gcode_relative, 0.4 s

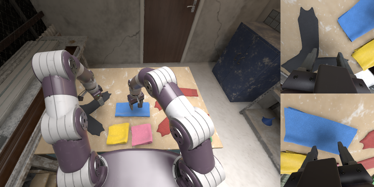R 462 28 894, -1 -1 -100, 48 -88 0, 62. L 470 273 945, 4 -1 -100, -73 -68 -2, 62. Base. Head 0 52. Camera 18 1 1599, 62 0 -79, 0 -100 0

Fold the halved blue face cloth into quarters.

T1 G91 G1 X5.3 Y13.9 Z-4.6 A-0.1 B0.0 C-14.8 S62.3
T2 G91 G1 X5.8 Y32.6 Z8.1 A-0.5 B-1.2 C8.8 S61.9
